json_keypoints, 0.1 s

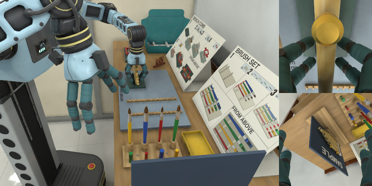R 409 -306 306, 26 0 -97, 33 94 9, 112, tips 19 -66 131, 19 66 131, -19 66 131, -19 -66 131. L 400 232 61, 0 0 -100, 97 25 0, 31, tips 19 24 131, 19 -24 131, -19 -24 131, -19 24 131. Base. Camera 532 -643 583, -11 81 -57, 99 14 2
{"right": {"points": [378.0, -305.7, 421.4, 387.9, -367.6, 299.7, 431.0, -243.8, 311.4], "thumb": [18.6, -65.9, 131.1], "index": [18.6, 65.7, 131.2], "middle": [-18.6, 65.7, 131.2], "ring": [-18.6, -65.7, 131.2]}, "left": {"points": [399.7, 232.2, 181.0, 424.9, 238.7, 61.0, 375.1, 225.8, 60.9], "thumb": [18.7, 24.0, 131.2], "index": [18.6, -23.6, 131.4], "middle": [-18.6, -23.7, 131.4], "ring": [-18.6, 24.3, 131.2]}, "base": [0.0, 0.0, 0.000]}

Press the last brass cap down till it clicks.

{"right": {"points": [378.2, -305.6, 420.9, 388.1, -367.5, 299.2, 431.2, -243.7, 310.9]}, "left": {"points": [399.9, 232.2, 181.2, 424.9, 238.9, 61.3, 375.5, 226.1, 61.1], "thumb": [18.7, 23.7, 131.2], "index": [18.6, -23.7, 131.3], "middle": [-18.6, -23.8, 131.3], "ring": [-18.6, 24.2, 131.4]}, "base": [-0.1, 0.1, 0.000]}
